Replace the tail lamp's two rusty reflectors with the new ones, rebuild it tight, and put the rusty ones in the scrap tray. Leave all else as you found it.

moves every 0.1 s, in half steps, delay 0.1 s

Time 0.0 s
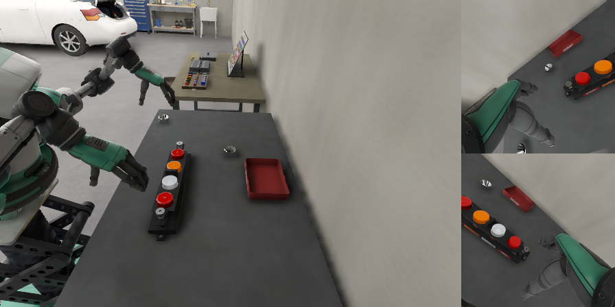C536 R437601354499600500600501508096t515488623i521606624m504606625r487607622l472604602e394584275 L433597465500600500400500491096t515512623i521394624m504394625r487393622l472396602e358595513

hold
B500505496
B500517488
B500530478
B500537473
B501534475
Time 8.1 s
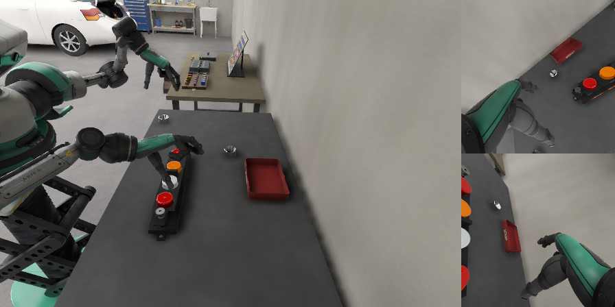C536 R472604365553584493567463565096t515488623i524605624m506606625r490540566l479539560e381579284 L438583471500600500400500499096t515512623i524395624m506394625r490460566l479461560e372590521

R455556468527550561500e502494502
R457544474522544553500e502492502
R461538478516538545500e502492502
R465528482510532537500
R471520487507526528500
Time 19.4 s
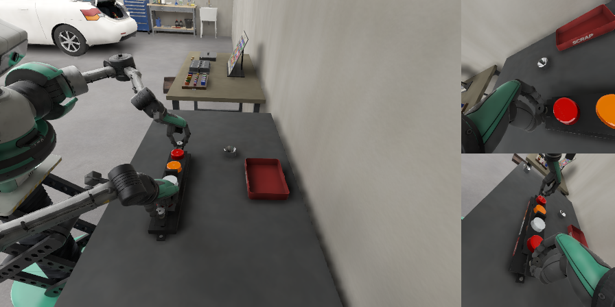C536 R457630357500600499506501600016t515531624i524562625m506563625r490542556l478542551e388583289 L456629444501600499425500434016t515469624i523438625m506438624r490458557l478458552e395576502

R502498502500378500500t499522492m499489496 L502498500502380502500t503476491m500510496e558460405
R502496504500412500500t500511497i499496499m500495498 L502496502502412502500t502488496i499506498m500505498e535448426
R500496504502464502500t501500500i501500500m501500500 L502496502502464500500t501500500i500499500m500501500r500501501l500500501
R500498504500526502500t500499500i501500500m501501500 L500496502502526502500t501501500m500499500e488468507
R500498502500578500500t500499500i500501500m500502500 L500498502500578502500t502501500i500497500m500498500
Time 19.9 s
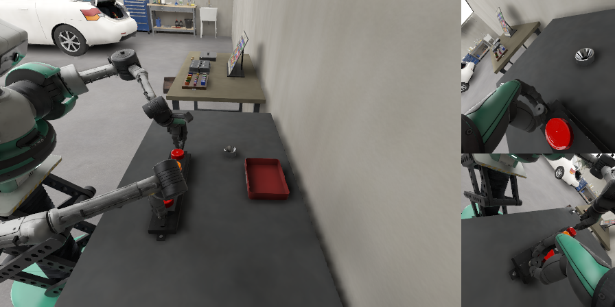C536 R457630357500600500456500590020t516529625i525563625m506564625r490542556l478542551e398584300 L457629444501600500466500406020t513472624i523437625m506437625r490458557l478458552e402568490

R498498500500608500500t500499500i500502500m500503500 L498498502500608502500t501501499i500497500m500498499
R498498500502618500500t500498500i500503500m500504500e423486428 L496500500500618502500t500501499i500496500m500497499
R498498502502616498500t500495500i499506500m500505500r500500503l500499501 L496500502500616502500t500504500i500495500m500495500r500500503l501502502
R500498502502608498500r500499504l501498505 L498500502498610500500m500495501r500501504l501501502
R498500502502602498500m500502500r500498508l500498504 L498500502498602500500t500502501l501503504
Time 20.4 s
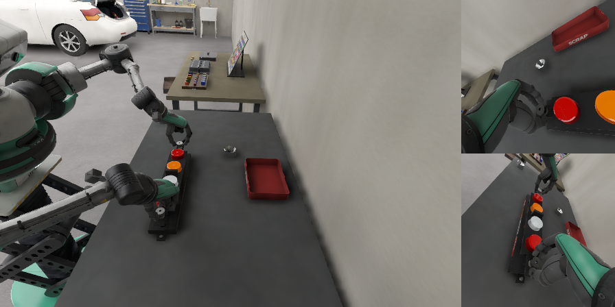C536 R457630357500600499548501587030t515525625i524569625m506570625r490542558l478541553e381581284 L457628444500600500404500473030t515476624i523431625m506432624r490459559l478460553e387570509

R500498502502598500500i500501500l501498504 L500500500498598500500r500501506l501501505e446520548
R500498500502596500500l501498503 L500500500500598500500
R500498500500596500500r500500502l501499503 L500500502498596500500r500499503
R500498500500594500500r500500502e527498519 L500500502498594500500r500500502l500500502
R502498500500594500500 L502500502498592500500r500500501
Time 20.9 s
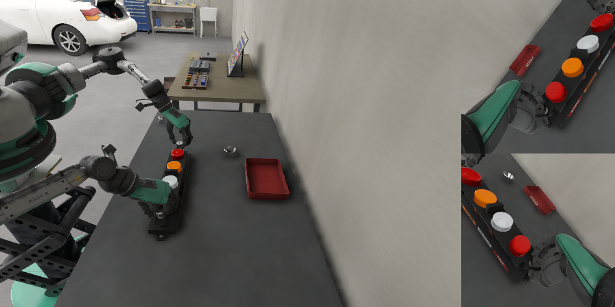C536 R457630357500600500597500523032t515524625i524570625m506570625r490540565l479538558e380579284 L456628444500600501416500554031t515476625i523430625m506431625r490460565l479461559e377574517

R502500500500596500500l500501501 L502500500498594500500
R502502500498596500500 L502502500498594502500e533540484
R502500500498602500500e569482565 L502500500498602502500
R500500500500612502500t500501500i500499500l500500501 L500502500500612502500t500499500i501499501
R500500500500618502500t500506500i500495500m500495500e570482587 L500498498498618500500t500494500i501504501m500504501
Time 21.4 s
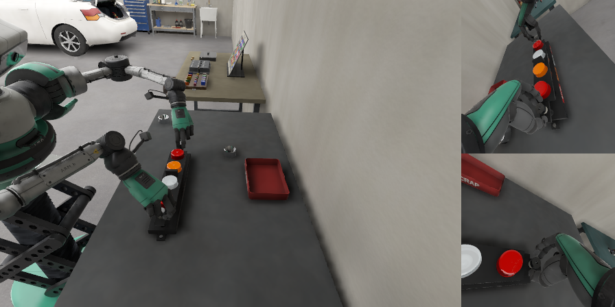C536 R457630357501600501580500440031t515524625i524570625m506570625r490540566l479539559e395577297 L457629444500600500487499599031t515476625i523430625m506431625r490460566l479461560e386582512

R498500500500620502500e562468595 L500498498498620500500i500509500m500504500
R498498500498588502500t500505500i500495500m500495500e539456574 L500498498500588500500t500494500i500506500m500505500
R498496500498536502500t500505500i500495500m500495500 L500498500502536500500t500495500i500505500m500505500
R496498500498502502500t500502499i500499500m500499500e502482510 L498500502502500500500t501491498i499504499m500504499r500500499l500500499
Rt501513496i499495498m500495498r500501498l500500498e500490504 Lt502482494i498510497m500507497r500500497l500500498
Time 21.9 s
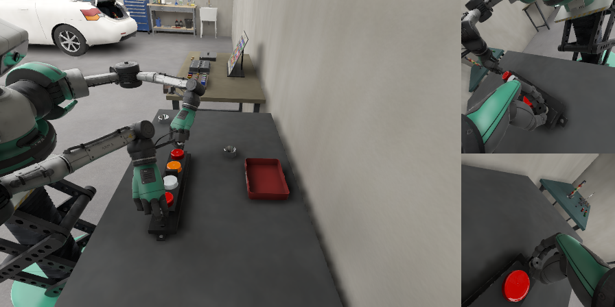C536 R457630357501600500535500406020t515529625i524563626m506564626r490540566l479539560e403570310 L457628444500600500543500590019t515470625i524436626m506437626r490460566l479461559e397583501

R498500500t502523492i498491497m499491496r500500497 Lt503477491i498512495m500509495l501500497
Rt502527489i498487495m499488494l501500497 Lt502481493i499509496m500507496r500500497
Rt503526490r500500497l501501497 Lt502483494m500507497r500500497l501499497
Rt503526490i498487496m500488495r500500497 Lr500500497
Rl500500498 Lr500500497l500500498
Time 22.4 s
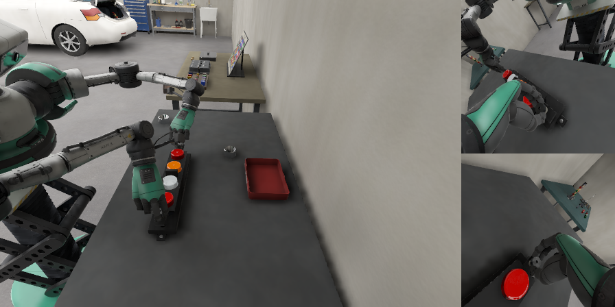C536 R457630357500600500536500407016t515531624i524562625m506563624r491540562l479540556e403569310 L457629444500600500542500591016t515469624i524437625m506437624r490460561l479460555e397583501

R500498498500472500500r500500497l500500498 L498498500500472500500r500500497l500500498
R500498498500426500500l500500498 L498498500500426500500
R500498498500392500500e446496421 L498498500502392498500r500499498l500499498e429490571
R500498498500382500500t503527489r499501498l500501498 L498498500500382498500t503482494i498510497r500499498l500499498
R500498498500386500500 L500498498500386498500t503479492i498511497m500509496
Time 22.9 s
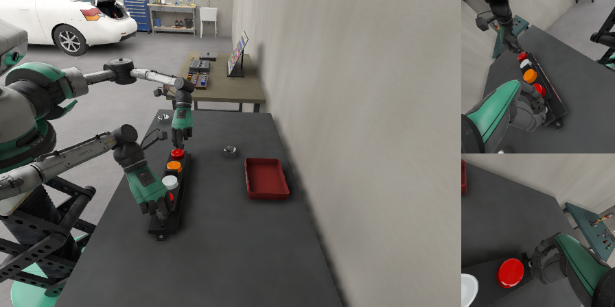C536 R457630357499600500584501445016t516531624i524562625m506562624r490540559l479540553e394569297 L457629444500600501480499598016t514468624i524437625m506437625r490459558l479460552e385581513

R500498500500394498500e433518431 L500498498498396500500t504476491i498513496m500511495r499499499l500499499
R500498500500398498500i498487495r500501498l500501499 L500496498498402498500t504475490
R500498500500402500500 L500496498500404498500r500498499e479476511
R500498500500402500500 L500498498500404500500t505475490i497512496
R500498500502404500500t501526490r500502499 L500498498500406500500
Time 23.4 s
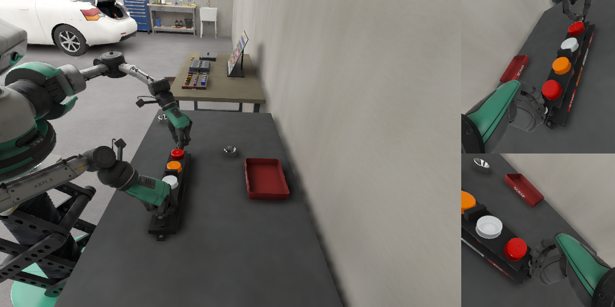C536 R457630357499600499595501530016t516531624i524562625m506562625r490542556l478541551e380574284 L456629444499600500412500547016t514468624i525438625m507437624r490458556l478459551e377577518

R500498500502406498500 L502498498502406498500e533498478
R500498500502408498500 L502498498502406498500
R500498502500404500500 L502498500502404500500
R500498502500400500500e539538522 L502498500502402500500e565482441
R500498502500394500500 L502498500502394500500e569472429
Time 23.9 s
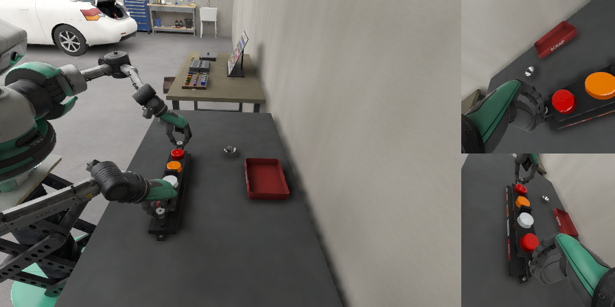C536 R457630357500600499542501591016t516531624i524562625m506562625r490543556l478542551e382580285 L456629444500600499405500468016t514468624i524438625m507437624r490457556l478459551e388575509

R500500502500388500500 L502496500502386500500
R500498502500380500500 L504496502502380500500e570484407
R500498502500380500500t500525491i498488496m500490496 L502498502504380502500t506476491m499510496e561472403
R498498502500412500500t500512496i499494498m500495498 L502496502504412502500t503488496i499506498m499505498e535458426
R498498502500464500500t501500500i500501500m499500500 L502496502502464500500t501500500i500499500m500499500e512464463
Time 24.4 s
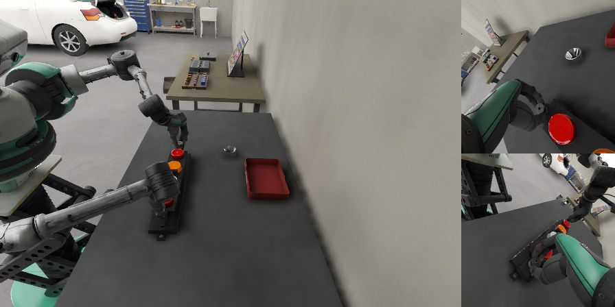C536 R457630357500600501452499588016t516531624i524562625m506562625r490543556l478542551e399584300 L457629444500600500470500404016t514469624i524438625m506437624r490457556l478459551e402569489

R498498502498526500500t500499500m500501500 L500496504500526500500t500501500e486464509
R498500502498578502500t500499500i500501500m500502500 L500498504500578500500t501501500i500498500m501498500
R498498500498608500500t500499500i500502500m500503500 L500498502502610502500t501501500i500497500m500498500
R498500500500620500500t500498500i500503500m500504500 L498500502502620502500t500501499i500496500m500497500
R498498500500616498500t500495500i500506500m500505500r500499502l500499503 L498498502500616500500t500504499i500495500m500495500r500502503l500501503
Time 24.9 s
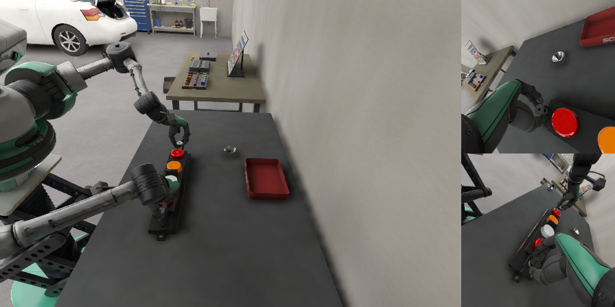C536 R457630357500600499512501599023t516527624i524565625m506566625r490543556l478542551e388583289 L457628444500600500420500439024t515473624i524434625m507434624r490457556l478459551e393565501

R498498502502608498500i499504500r500498506e440480455 L498500502500608500500t500505500m500496501r500502506
R498498502502602498500t499497500r500498504l501497504e467484478 L498500502500602500500t500503501i500497501r500502506l501503504e437524561
R500500500502598500500i500501500r500497504l501499504e473480483 L500500500500600500500r500500502l501501505
R500500500502598500500m500501500r500498504l501499504 L500498500498598500500i500499500r500500502
R500498500500596498500e510496506 L500498502498596500500t501499500r500500502
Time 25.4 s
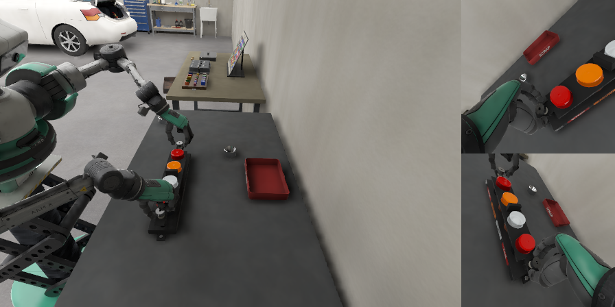C536 R457630357499600500585500553032t515523624i524570625m506570625r490539562l479539557e378578283 L456628444499600501403499524032t514477625i524430626m507430625r490459562l479461557e379571515

R500498502500594500500l500500502 L502500504498594500500l500500502
R502500500500594500500r500501502 L504500502498592500500r500500502
R502500500500594500500l500500501 L504500500498594500500r500500502
R500500500500596500500 L502500500498596500500e529534485
R500500500500602500500e565480563 L500500502498602500500
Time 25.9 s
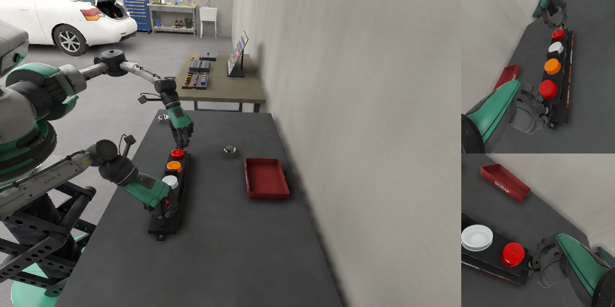C536 R457630357500600501597500474032t515523624i524570625m506570625r490540565l479539559e388578290 L457628444500600500451499587031t515476624i524430625m507430625r491460565l479461559e380578516

R500500500498612502500t500501500 L500500500500610500500t500499500m500501500
R500502500498618502500t500506500i500496500m500495500e572486589 L500502500500618500500t500495500i500505500m500505500
R500500500500620504500i500495500m500491500e564472597 L502498498500620500500i500509500
R498498500498588502500t500505500m500496500e539468570 L500498498500588500500t500495500i500504500m500505500
R496498500498536502500t500502500i500496500m500496500 L498498498500536500500t500495500i500505500m500505500
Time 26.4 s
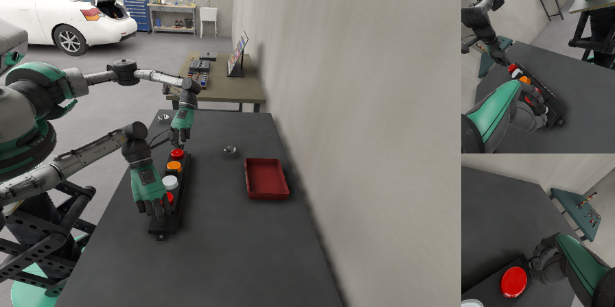C536 R457630357501600500537500407022t515528625i524565625m506564625r490540566l479539559e403572309 L457628444500600499541501591021t515472625i524436625m507435625r491460565l479461559e396582501

R496498500498474502500t500500499i500496500m500501500 L498498502502472500500t500499500i499501500m500501500
R496498500500422502500t500501499i499501500 L498498502502420500500t500492497i499506498m499504498r500500499l500500499
R496498500500392500500t501512497i499497499m500495498r500500499l500500499e444498421 L498498502502390500500t501484494i498508497m499506496r500500497l501500497e429488571
R498498500500380500500t502523493i498492497m500490496r500500497l501500497 L500498502500380498500t502479492i498511496m499510495
R498500500500384500500t503528490i498488496m500487495 L500496500500386498500t503478492i498512496m500511495r499500497
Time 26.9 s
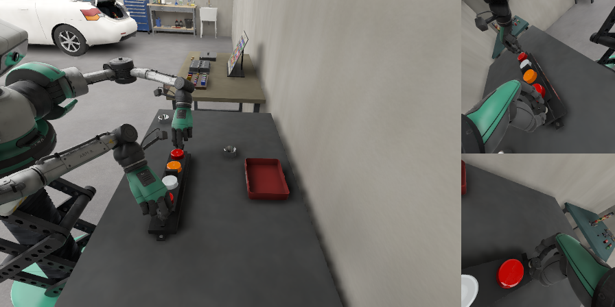C536 R457630357500600500584500446018t516531624i523563625m506563625r490540564l479539558e394571297 L457629444499600501480499598017t515469623i524437625m506437624r491460563l479461557e385580512

R500500498500394500500t502526490r500500497e431516431 L500496500498394498500t503476491i498514495m500512495r499500497l500500498e450478534
R500500498500402500500i498488496m499487494r500500497l501500497 L500496498498402498500l500500498
R500498498500404500500t500525490 L500496498500404498500r500500497l500500498
R500498498500404500500r500500497 L500496498500404500500t504476491r500499497l501499498
R502500498502402500500i499488496r500500497l500500498 L500498498500404500500
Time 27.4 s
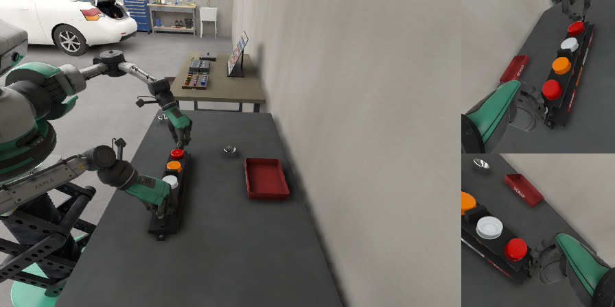C536 R457630357499600499595501530016t518532624i523562625m505563625r491540560l480539554e380576284 L456629444499600500412499548016t514469624i524438625m506438624r490460559l479461554e377576517

R502500498502402500500e486512489 L500496500500404498500r500499498l500499498
R502498498502404500500 L502496500500402500500e544490468
R502498500502402500500t498525490m501488495r499501499l500501499 L502498500502400500500
R502498500502400500500e539530524 L502498500502400500500r500499499l500499499
R502500500502394500500 L502498500502394500500e567478431
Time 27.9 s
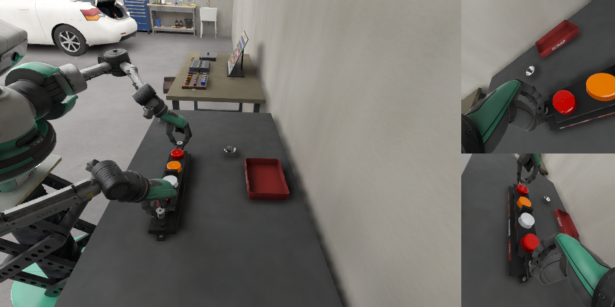C536 R457630357500600499541501591016t517532624i524561624m506563625r490540558l479540552e382580285 L456629444500600500406500466016t515469624i524438625m506438624r490459557l478459552e388573509

R502500500502386500500t498525490i498490497r500501499l500501499 L502496500502386500500e570478417
R502498502502380500500 L502496502502380500500r500499499l500499499e566480409
R502500502500380502500 L502498502502380502500e554468406
R502498504500412502500r500502499l500501499 L502496502502412502500e533464427
R500498504500456502500 L502496502502456500500
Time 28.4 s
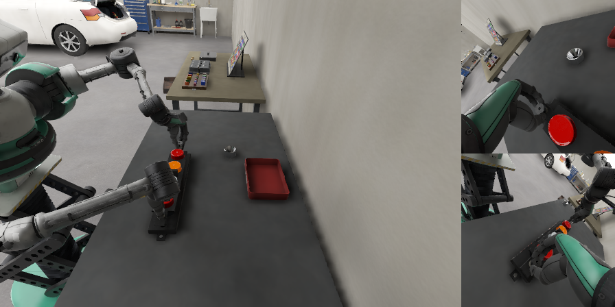C536 R457630357500600500450500587016t516532624i524562625m506564625r490541556l478541551e399583301 L457629444500600500472500404016t514469624i524439625m506438624r490457556l478458551e402566488

hold
hold
R500498504500506500500t498523492i498491497 L502496502500506502500t505477492i498511497m499510496
R500498504500520500500t499510497i499496499m500494498 L502496502500520502500t502489497i499505499m500504498
R500500504500558500500t501500500i500501500m500501500 L502498502500558502500t500501500i500499500m501500500e476488539
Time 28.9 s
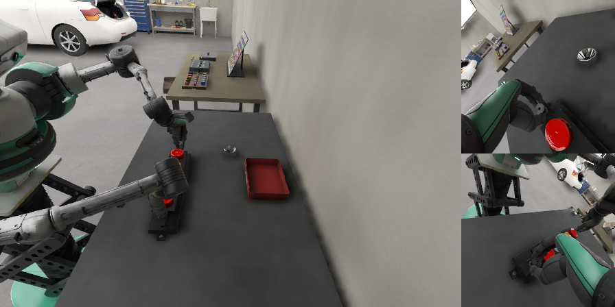C536 R457630357500600499451501587017t516531624i524562625m506564625r490543556l478542551e399583301 L457628444501600500472500404016t514469624i524438625m506438625r490457556l478458551e402566488

R502500502502594500500t501499500 L500498504498594502500m501499500
R500500502502616500500i500502500m500502500 L500498502498616502500t500501500i500498500m500498500
R498500502502618500500t500499500i500501500m500503500e452500452 L498500502500618502500t499500500i500497500m500498500e432510587
R498498502502612500500t500497500i500503500m500504500e436482449 L498500502500614500500t499502499i500496500m500496500
R498498502502606498500t500494500i500505500m500504500r500500503l500498504 L498502502500606500500t500504499i500495500m500495500r500500503l501502502
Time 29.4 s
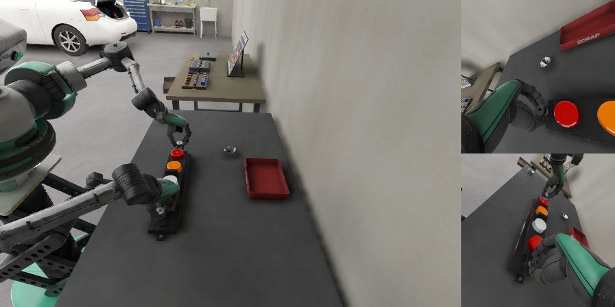C536 R457630357499600499538501592024t516527624i524565625m506567625r490543556l478542551e383581286 L457628444500600500407500463024t514474624i524435625m507435625r490457556l478458551e389566506

R498498500502600498500t500495500r500499504l500499503e469486481 L498502502498602500500t501504499i500495500r500501504l501503504e439526557
R500496502502598498500t500497500i499503500r500498507l501498506e482482491 L500498500498598500500t501502500m500497500r500502507l500502504
R500498500502596500500t499500500r500499504l500500503 L500498500498596500500t501500501r500501504l500501503
R500498500500594500500r499501504l500500503e516494511 L500502502498594500500r499500504
R502500500500594500500r500500502l500500502 L500502502498594502500r500500502l500500502
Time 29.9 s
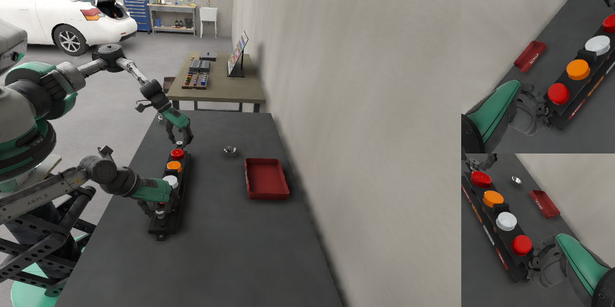C536 R456630357499600500595500533031t515523624i524570625m506570625r490541563l478540557e380578283 L456628444500600501411500545031t515477624i524430625m507430625r490459563l478461556e377571517

R504500500500596500500r500500502 L502500502498594500500r500500502
R502502498500596500500 L502500500498594500500r500500502l501500502e522544493
R502500500498598500500r500499501l501500501e564486555 L502500500498596500500l501500502
R500500500498606502500r500499501e571478571 L500502500498606502500r500501501e556542465
R502496500498614502500t500503500i500498500m500498500r500499501l501499501e572476585 L502496498498614500500t500497500i499501501m500502501r500501501l500500502
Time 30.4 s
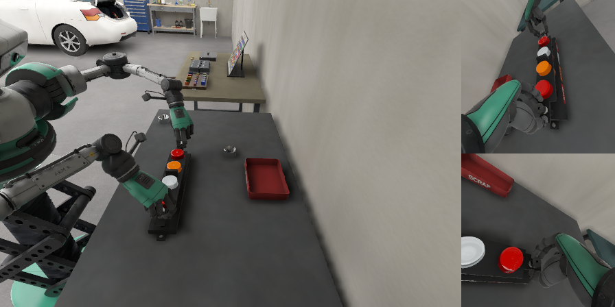C536 R457629357501600501587500451031t515524624i523570625m506570625r490541565l479540559e393575295 L457628444500600501475499597031t515476624i524430625m507430625r490459565l479461558e384579513

R498502500500620502500t500505500i500496500m500496500e568478593 L500502498500620502500t500495500i499507501m500504501
R498500500498612502500t500505500i500496500m500496500e554470589 L500498498500612500500t500495500m500505500
R498500498498568502500t500504500i500496500m500496500 L500500498500568500500t500495500i500506500m500506500
R498498500498512502500t500504500i500496500m500496500 L500498500500512500500t500496500m500506500
R498496500500452502500t500499500i500496500m500496500 L498498502502448500500t500494499i500504499m500502499
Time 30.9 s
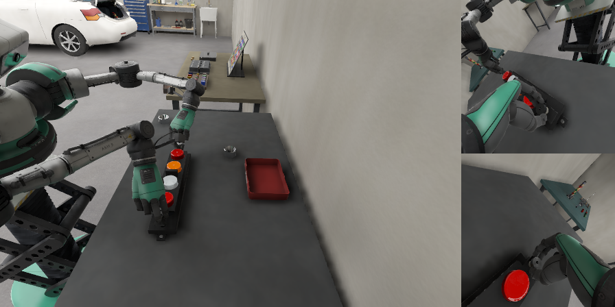C536 R457630357500600500536500407021t515528625i523564625m506565625r490540566l479539559e403571310 L457628444500600499542501591020t515471625i524436626m507437626r490460566l479461560e397582501

R498498500500408500500t501505498i500499499m500498499e457490438 L498498502502406500500t501485495i499510497m499506497r500500497l500500498
R498498500500386500500t501516495i499494498m500494497r500500498l500501498 L498498502502384500500t503476491i498514495m499509495l501500497
R498498500498380500500t502527490i499491496m499490495r500500497l500500497 L498498500500382498500t504474489i497515494m499511494r500500497e427480561
R498498498498388500500t502527490i498489496m499488495 L498498500498388498500t505476490i497515494r500500497l501499497
R500498498500396500500t501526490i498488496r500500497l501500497e433514435 L500496498498396498500t505474490i497517494m500513495r500500497
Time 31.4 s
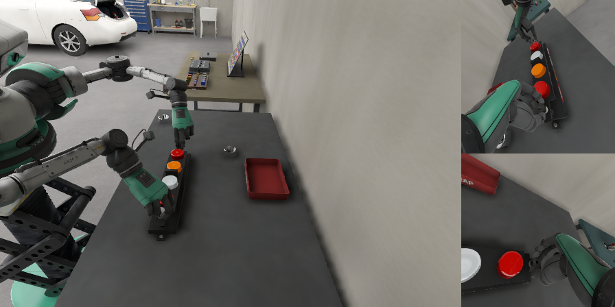C536 R457630357499600499595500470016t516532624i524562624m506563624r490540563l479539557e389572292 L457629444500600501455499589016t514468623i524437625m506438624r490460563l479460556e381579516

R500498498502402500500m500488495r500500497 L500496498500402498500m500512495r500500497l500500498
R500498498502404500500l501501498 L498496498500404498500t505474490r500500497l500500498
R500498498502404498500r500500497l500500498 L498498498500406498500
R502498498500404498500 L500496498500404500500t506474490m500511495r500499497l500499498
R502498500500404500500t500525490r500501497l500500498 L500496498502404500500e537494476
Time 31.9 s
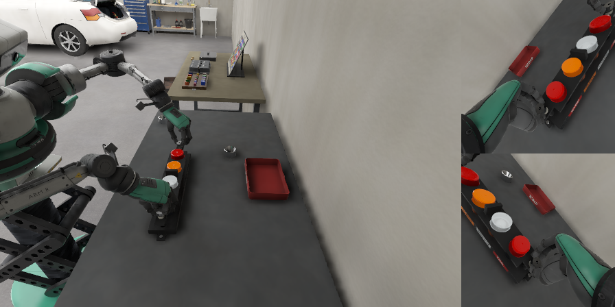C536 R457630357500600499586501551016t516532624i523562625m506563624r491540559l479539553e378576283 L457628444499600499403500526015t513469624i525438625m506438624r490460558l479460553e379575517

R502498500502404500500e516512509 L500496498502402498500
R502498500502402500500e529522517 L500498498502402498500t506475491i496515495m499510496r500499499l500499498
R502498500502398500500r499501499l500501499 L502496498502398500500
R502498500502390502500 L502498498502392500500t506476491r500499499e572476421
R502498502502384502500 L502498500502384500500t506477492m500509497r499499499
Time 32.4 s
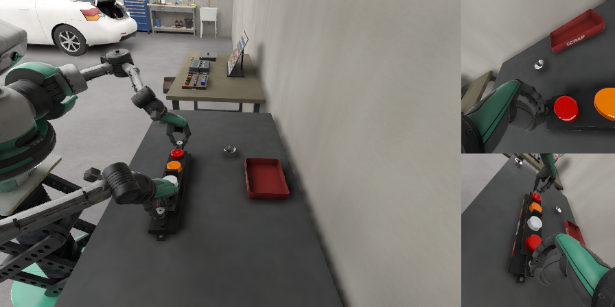C536 R457630357500600499516501599016t516532624i523562625m506563625r490541557l479540552e386581288 L456628444500600499418499442016t515469624i523438626m505439624r490458556l478458551e393572504

R502498502500380502500t500525490r500501499l500501499 L502498500504380500500i498515495m501508497r499499499e564476405
R500498502500390500500t499518494i499492498m500492497 L502498500502390502500t503484495i499510497m501505498r500499500e550466408
R500498504502436502500t500505498i500498499m500497499l501500500 L502496500t500495499i500503499m500501499r501500500e523460443
R500498504502494502500t500499500i500501500m500501500r500499501l500499501 L502496500502494500500t499500500i499499500m499500500e501466484
R500498504500554502500t500499500i500501500m500501500 L502496502502554500500t501501500i499498500m499499500
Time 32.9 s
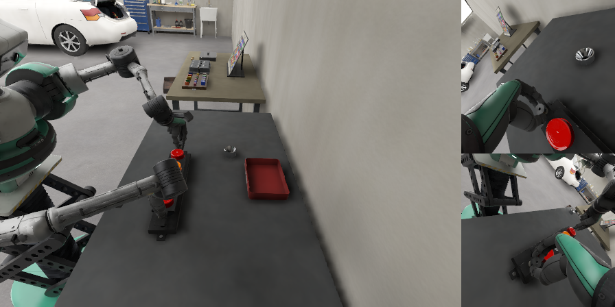C536 R457630357500600500452500588019t516530624i524563625m506563625r490542556l479541551e399583300 L457628444500600499471500404018t513471624i524438626m506438625r491458556l478458551e402565488

R500498502498596500500t499499500i500502500m500502500 L500498502500596500500t501501500i499497500m499498500e455486562
R498498500500616500500t500499500i500502500m500503500 L498500502500616502500t501501499i500497500m500498499
R498498500502618500500t500495500i499505500m500505500r500500502l501500501e423486432 L496498500500618500500t500504499i500493500m500494500r499501502l500501501
R498500502502612500500i500506500r500498503l500500503 L498500502500612500500t500505499m501494500r499501504l500501503
R500498502502604498500i500503500r500499505l501499503 L498500502500606500500t500503501r500503505l500502506
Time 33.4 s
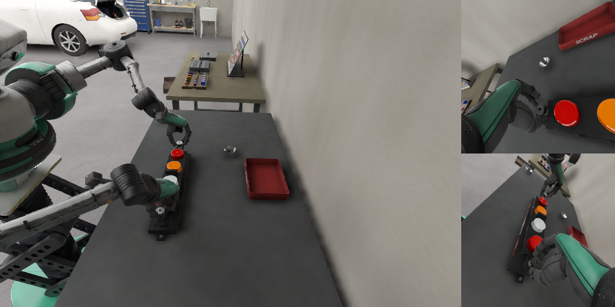C536 R457630357499600499540501591029t516525624i523569625m506568625r490540559l478540553e383581285 L457628444500600500407500465029t515476624i523431626m505432625r490459558l478459552e388566507

R500498502502600498500i500501500m500502500l501499506 L500500500498600500500t500501501i501499500r500501506l500501504e439526557
R498498500502598500500l501499504 L500500500498598500500
R498498500500596500500r500500502l500500504 L500498500498596500500r500499503l501500502
R500500500500594500500r500500502 L500500502498594500500r500500502
R502500500500594500500r500500502 L502500502498594500500r500500502
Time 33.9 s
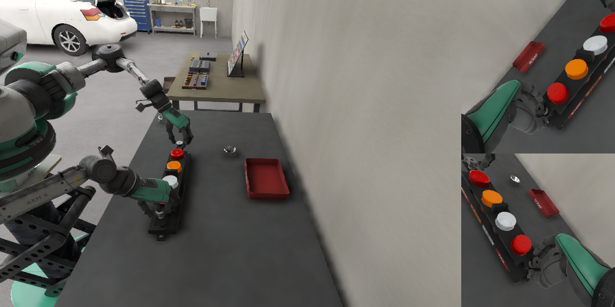C536 R457630357500600500595500531032t515524624i523570625m506570625r490540564l479539559e380577283 L456628444500600501412499547032t515477625i524430626m506430625r490460564l479460557e377572517

R502500500500594500500r500500502 L502500502498594500500l500500502
R502500500500596500500 L502500500498594500500e522534491
R502500500498600500500 L502500500498596500500
R502500500498608502500e571482571 L500502500500606500500l500501501
R500500500500616502500t500502500i500498500m500498500 L502498500500616500500t500495500i500505500m500502501
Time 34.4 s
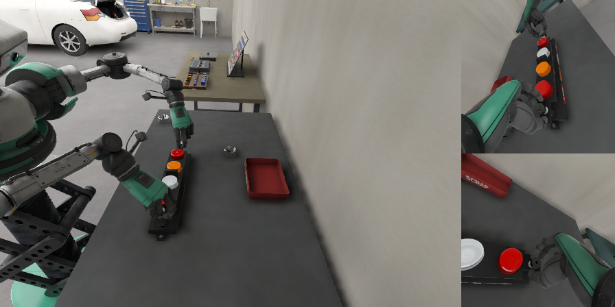C536 R457630357500600501586500449032t515524624i523570625m506570625r490540566l479539560e393574295 L457628444500600501477499597032t515477625i524430626m506430625r490460566l478461559e384579513

R498500500500620502500t500508500i500493500m500492500e566476593 L500500498500620500500t500494500i500506500m500504501
R498502500498608502500t500503500i500500501m500499500e552468589 L500500498498608502500t500494500i500506500
R500496500496562502500t500512497i500496499m500495498r500501498l500500498 L500498498500562502500t500494500i500506500m501506500
R498498500498506502500t500498500i500497500m500497500r500501500l501500500 L498500500500506500500t500499499i500502499m500501499
R496498498500446502500m500497501 L498500502502444498500t501489497i499506498m500505498r500500499l501500499
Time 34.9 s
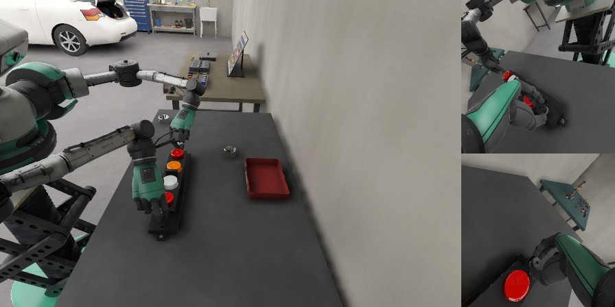C536 R457630358501600500537500407020t515530623i523565625m506565624r490540565l479539559e403570310 L457628444500600499541501591020t515471625i524436626m506436626r490460566l478461560e397581501

R496498498500404502500i500497501m500503501l500500501e453490432 L498500502502404500500t502479492i498511496m499509496r500500497l501500497
R498498500500384500500t500503500i500499500m500499500 L498498500502384500500t504473489i497514495m500512495
R498498500500382500500t501514497i499495498m500494498r500500498l500500498 L498498500500382500500i497515495r500500497l501500497e425478561
R498500498500390500500t502524492i498490496m500488495r500500497 L498496498498390498500t504477492r500500497l501499497
R498500498500398500500t502525491i498488496m500488495l501500497e437516439 L500496498500400498500t504475490i497515495m499512495
